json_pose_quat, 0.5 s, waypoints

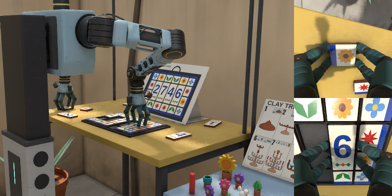R 384 -46 28, 0 0 -100, 2 -100 0, 51, tips 19 -33 131, 19 33 131, -19 33 131, -19 -34 131. L 337 501 15, 0 0 -100, 98 19 0, 47, tips 19 31 131, 19 -32 131, -19 -31 131, -19 32 131. Base. Camera -664 -1268 442, 66 73 -19, 74 -67 1
{"right": {"position": [0.384, -0.046, 0.028], "rotation": [0.001, 1.000, 0.009, 0.002], "gripper": 0.051, "thumb": [0.019, -0.033, 0.131], "index": [0.019, 0.033, 0.131], "middle": [-0.019, 0.033, 0.131], "ring": [-0.019, -0.034, 0.131]}, "left": {"position": [0.337, 0.501, 0.015], "rotation": [0.001, -0.636, -0.772, 0.000], "gripper": 0.047, "thumb": [0.019, 0.031, 0.131], "index": [0.019, -0.032, 0.131], "middle": [-0.019, -0.031, 0.131], "ring": [-0.019, 0.032, 0.131]}, "base": [0.000, 0.000, 0.000]}

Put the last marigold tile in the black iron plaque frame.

{"right": {"position": [0.387, -0.061, 0.052], "gripper": 0.061, "thumb": [0.019, -0.039, 0.131], "index": [0.019, 0.039, 0.131], "middle": [-0.019, 0.039, 0.131], "ring": [-0.019, -0.038, 0.131]}, "left": {"position": [0.337, 0.501, 0.022], "rotation": [0.002, -0.636, -0.772, 0.000], "gripper": 0.030, "thumb": [0.019, 0.020, 0.128], "index": [0.019, -0.015, 0.127], "middle": [-0.019, -0.015, 0.127], "ring": [-0.019, 0.016, 0.127]}}
